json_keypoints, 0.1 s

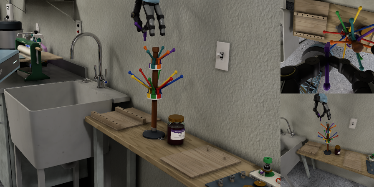R 706 221 476, -8 7 -99, 61 -78 -11, 2, tips 0 -14 175, 30 95 176, 0 11 178, -30 95 176. Camera 579 -1423 612, 7 96 -25, 100 -7 1
{"arm": {"points": [715.9, 212.4, 595.8, 699.6, 229.7, 477.7, 712.8, 212.8, 475.3], "thumb": [0.0, -13.9, 174.8], "index": [30.3, 95.0, 176.1], "middle": [0.0, 10.9, 177.7], "ring": [-30.3, 94.8, 176.2]}}

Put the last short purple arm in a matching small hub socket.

{"arm": {"points": [714.2, 176.8, 568.7, 704.3, 196.8, 450.3, 710.3, 177.9, 448.3], "thumb": [0.0, 4.8, 165.7], "index": [30.3, 95.8, 176.2], "middle": [0.0, -18.5, 161.3], "ring": [-30.3, 94.5, 176.3]}}
